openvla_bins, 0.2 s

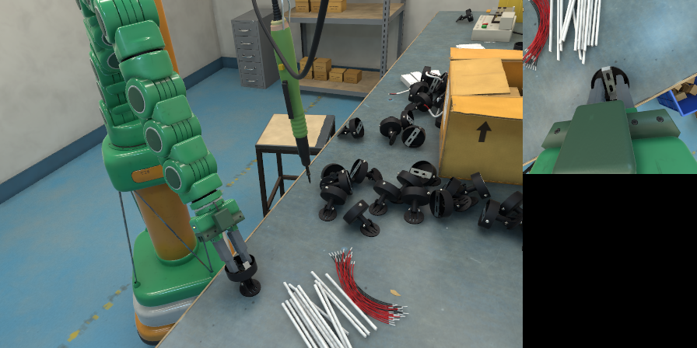R -46 181 823, 46 89 5, -78 43 -46, 24. Camera 663, -12 -82 -56

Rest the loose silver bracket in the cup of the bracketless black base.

128 128 128 128 128 128 80
